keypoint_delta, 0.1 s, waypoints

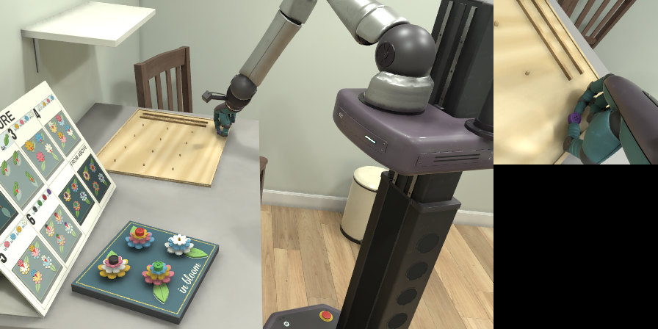R -21 605 1311, 0 100 0, -38 0 93, 5, tips 18 32 106, 18 60 108, 7 44 66, -10 40 59, -21 41 53. Base. Camera 1429, 5 48 88, 99 -11 0

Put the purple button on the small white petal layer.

R500494501498500503502500494t500504498i501495498m500500498r500501499l500500499 B500500500
